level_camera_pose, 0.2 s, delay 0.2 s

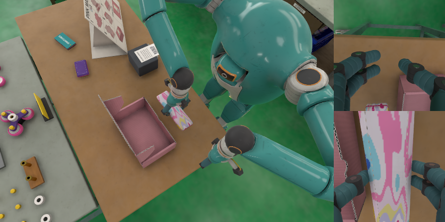R 73 775 359, -2 100 0, 81 2 58, 51, tips 0 -34 145, 12 35 147, -12 35 147. L 195 723 139, -7 100 -3, -84 -7 -53, 24, tips 0 21 145, 12 -20 146, -12 -20 147. Base. Camera 1678, 5 91 41, 100 -5 0
R518694340498600500581502558051t500500500i500500500m500500500 L549681285493600497416493447024t500500500i500500500m500500500 B500500500

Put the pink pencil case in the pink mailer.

R497687327496600498583504556037t500533487i500471492m500472492 L549681285493600497416493447025m500499500
